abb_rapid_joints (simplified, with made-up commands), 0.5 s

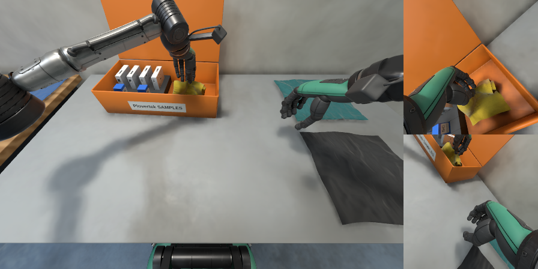R joints 100 91 -75 136 82 -64 27, 448 -249 98, -2 0 -100, 93 37 -1, 29, tips 15 25 124, 21 69 125, 4 69 125, -13 69 122, -27 72 109. L joints 101 27 -78 89 55 -80 56, 645 43 93, 0 2 -100, -100 8 0, 0, tips 16 -46 122, 23 -58 125, 3 -56 124, -13 -52 122, -27 -55 110. Torso joints 141. Base. Head 0 38. Camera 198 0 367, 60 0 -80, 0 -100 0
T_ROB_R: MoveAbsJ [100.5,90.6,-75.3,135.8,82.0,-63.8,26.6], v10, fine, tool0;
T_ROB_R: g_MoveTo 29.3;
T_ROB_R: Set_thumb [14.7,24.9,124.4];
T_ROB_R: Set_index [21.2,69.0,125.0];
T_ROB_R: Set_middle [3.7,69.4,125.1];
T_ROB_R: Set_ring [-12.6,69.5,121.9];
T_ROB_R: Set_little [-27.4,71.8,109.4];
T_ROB_L: MoveAbsJ [101.4,27.3,-78.2,88.6,55.2,-79.7,56.0], v10, fine, tool0;
T_ROB_L: g_MoveTo 0.0;
T_ROB_L: Set_thumb [15.7,-46.1,121.6];
T_ROB_L: Set_index [23.5,-58.5,125.2];
T_ROB_L: Set_middle [3.4,-56.0,124.0];
T_ROB_L: Set_ring [-12.9,-52.1,122.0];
T_ROB_L: Set_little [-27.1,-54.8,109.5];
Set_torso [141.5];
Set_base [0.0,0.0,0.0];
Set_head [0.0,38.1];

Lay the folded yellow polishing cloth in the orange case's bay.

T_ROB_R: g_MoveTo 29.1;
T_ROB_R: Set_thumb [14.9,24.6,124.4];
T_ROB_R: Set_index [21.2,69.1,125.0];
T_ROB_R: Set_ring [-12.6,69.1,121.9];
T_ROB_R: Set_little [-27.4,72.0,109.4];
T_ROB_L: MoveAbsJ [99.3,23.7,-79.1,80.2,53.4,-74.8,52.9], v80, fine, tool0;
T_ROB_L: Set_thumb [19.6,-71.5,107.5];
T_ROB_L: Set_index [20.1,-39.7,117.1];
T_ROB_L: Set_middle [4.2,-48.6,120.5];
T_ROB_L: Set_ring [-12.9,-52.0,122.0];
T_ROB_L: Set_little [-27.0,-54.7,109.5];
Set_base [-0.2,0.0,0.0];
Set_head [0.1,38.1];
